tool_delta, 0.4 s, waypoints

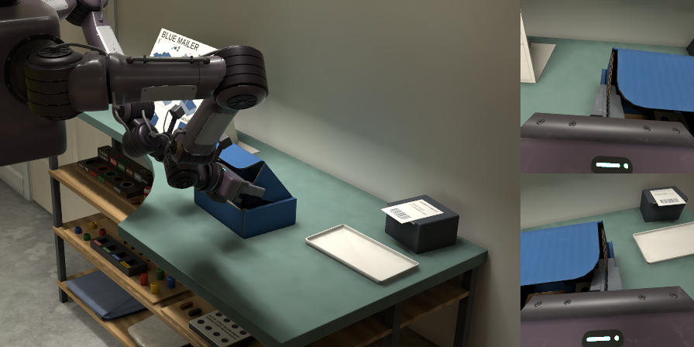R 14 797 1736, 76 44 48, 53 3 -85, 2. L -90 799 1896, 74 44 50, 57 -1 -82, 2. Base. Camera 901, 1 40 92, 100 -3 0

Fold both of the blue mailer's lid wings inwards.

R489502500500512499520 L488498501499511500498 B500500500
